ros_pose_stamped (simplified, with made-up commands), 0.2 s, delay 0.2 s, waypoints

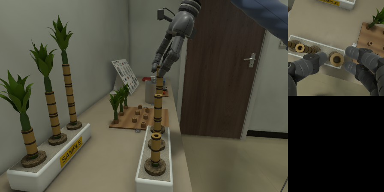R 818 77 287, 39 9 -92, 25 -97 1, 32, tips 0 -28 177, 15 26 178, -15 27 178. Base. Camera 796 566 344, 15 -94 -29, -99 -16 1
pose: {position: {x: 0.8182, y: 0.0771, z: 0.2869}, orientation: {x: -0.970, y: -0.126, z: -0.204, w: 0.022}}
gripper: {position: 0.0319}
thumb: {thumb_x: 0.0000, thumb_y: -0.0280, thumb_z: 0.1765}
index: {index_x: 0.0152, index_y: 0.0261, index_z: 0.1780}
middle: {middle_x: -0.0152, middle_y: 0.0267, middle_z: 0.1785}
base: {forward: 0.0000, left: 0.0000, turn_left: 0.000}

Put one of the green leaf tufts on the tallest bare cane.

pose: {position: {x: 0.8182, y: 0.0771, z: 0.3169}, orientation: {x: -0.971, y: -0.121, z: -0.206, w: 0.025}}
gripper: {position: 0.0338}
thumb: {thumb_x: 0.0000, thumb_y: -0.0290, thumb_z: 0.1765}
index: {index_x: 0.0152, index_y: 0.0263, index_z: 0.1780}
middle: {middle_x: -0.0152, middle_y: 0.0269, middle_z: 0.1784}
base: {forward: -0.0001, left: 0.0000, turn_left: 0.000}
